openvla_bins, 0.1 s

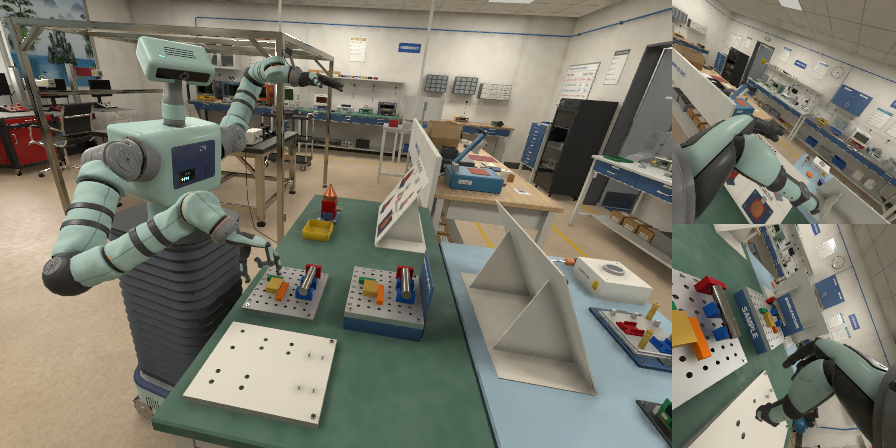R -166 115 727, 21 97 12, 97 -22 4, 40, tips 13 3 105, 12 75 105, 6 37 62. L -17 -458 1059, 68 57 -47, -68 26 -68, 81, tips 13 10 103, 18 -89 104, 3 -89 105. Base. Camera 548, 7 -91 -41

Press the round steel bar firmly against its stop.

117 128 121 122 122 126 128 128 128 128 128 128 128 128 128 128 128 128 128 128 128 128 255 128 128 128 128 128 128 128 128 128 128 128 128
